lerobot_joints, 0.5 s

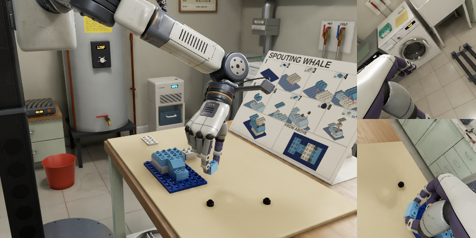R joints 33 86 -63 77 -109 90 -34, 286 -704 67, 1 -1 -100, -87 -49 0, 15, tips 15 26 124, 15 67 125, 7 44 63, -10 41 56, -22 42 51. L joints 82 53 -52 109 65 -97 46, 561 255 399, 0 0 -100, -100 0 0, 96, tips 15 12 123, 21 -106 124, 4 -106 125, -13 -107 122, -28 -104 102. Torso joints 787. Base. Camera -79 -1262 390, 43 85 -31, 89 -45 0
{"right_j1.pos": 33.3, "right_j2.pos": 86.2, "right_j3.pos": -63.0, "right_j4.pos": 76.6, "right_j5.pos": -109.5, "right_j6.pos": 89.8, "right_j7.pos": -34.2, "right_grip.pos": 15, "right_thumb_x.pos": 15.0, "right_thumb_y.pos": 26.0, "right_thumb_z.pos": 124.0, "right_index_x.pos": 15.0, "right_index_y.pos": 67.0, "right_index_z.pos": 125.3, "right_middle_x.pos": 6.6, "right_middle_y.pos": 44.5, "right_middle_z.pos": 62.7, "right_ring_x.pos": -10.3, "right_ring_y.pos": 41.4, "right_ring_z.pos": 56.3, "right_little_x.pos": -21.8, "right_little_y.pos": 41.6, "right_little_z.pos": 51.2, "left_j1.pos": 81.7, "left_j2.pos": 52.8, "left_j3.pos": -52.3, "left_j4.pos": 109.1, "left_j5.pos": 65.5, "left_j6.pos": -97.2, "left_j7.pos": 46.0, "left_grip.pos": 100, "left_thumb_x.pos": 15.1, "left_thumb_y.pos": 12.0, "left_thumb_z.pos": 123.1, "left_index_x.pos": 21.1, "left_index_y.pos": -105.7, "left_index_z.pos": 124.2, "left_middle_x.pos": 4.0, "left_middle_y.pos": -106.2, "left_middle_z.pos": 125.3, "left_ring_x.pos": -12.5, "left_ring_y.pos": -106.9, "left_ring_z.pos": 121.5, "left_little_x.pos": -28.1, "left_little_y.pos": -104.4, "left_little_z.pos": 102.2, "t1.pos": 786.7, "forward.pos": 0.0, "left.pos": 0.0, "turn_left.pos": 0.0}

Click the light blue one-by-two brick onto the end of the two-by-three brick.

{"right_j1.pos": 30.3, "right_j2.pos": 90.3, "right_j3.pos": -63.9, "right_j4.pos": 80.3, "right_j5.pos": -92.1, "right_j6.pos": 93.0, "right_j7.pos": -12.1, "right_grip.pos": 1, "right_thumb_x.pos": 16.2, "right_thumb_y.pos": 44.6, "right_thumb_z.pos": 119.1, "right_index_x.pos": 17.7, "right_index_y.pos": 49.2, "right_index_z.pos": 120.2, "right_middle_x.pos": 6.6, "right_middle_y.pos": 44.6, "right_middle_z.pos": 62.5, "right_ring_x.pos": -10.3, "right_ring_y.pos": 43.4, "right_ring_z.pos": 55.3, "right_little_x.pos": -21.2, "right_little_y.pos": 41.0, "right_little_z.pos": 51.3, "left_j1.pos": 81.7, "left_j2.pos": 52.7, "left_j3.pos": -52.3, "left_j4.pos": 109.0, "left_j5.pos": 65.4, "left_j6.pos": -97.2, "left_j7.pos": 45.9, "left_grip.pos": 100, "left_thumb_x.pos": 15.1, "left_thumb_y.pos": 12.0, "left_thumb_z.pos": 123.1, "left_index_x.pos": 21.1, "left_index_y.pos": -105.7, "left_index_z.pos": 124.2, "left_middle_x.pos": 4.0, "left_middle_y.pos": -106.2, "left_middle_z.pos": 125.3, "left_ring_x.pos": -12.5, "left_ring_y.pos": -106.9, "left_ring_z.pos": 121.5, "left_little_x.pos": -28.1, "left_little_y.pos": -104.4, "left_little_z.pos": 102.2, "t1.pos": 786.7, "forward.pos": 0.0, "left.pos": 0.0, "turn_left.pos": 0.0}
